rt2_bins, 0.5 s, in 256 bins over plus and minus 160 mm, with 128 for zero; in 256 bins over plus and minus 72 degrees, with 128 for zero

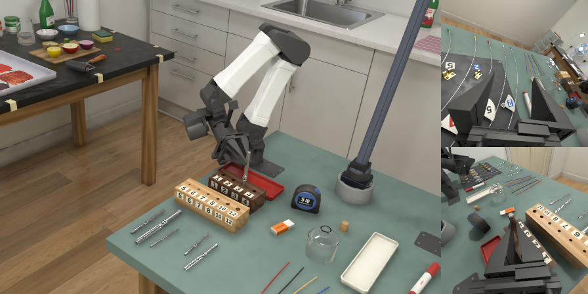R 236 -214 118, 43 81 -39, 89 -46 2, 9. L 276 382 121, 80 -53 -27, -43 -83 37, 75. Camera 1109 303 736, -71 -49 -50, -61 79 9

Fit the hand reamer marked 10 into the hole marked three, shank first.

0 129 127 125 129 130 128 255 128 128 128 128 128 128 0
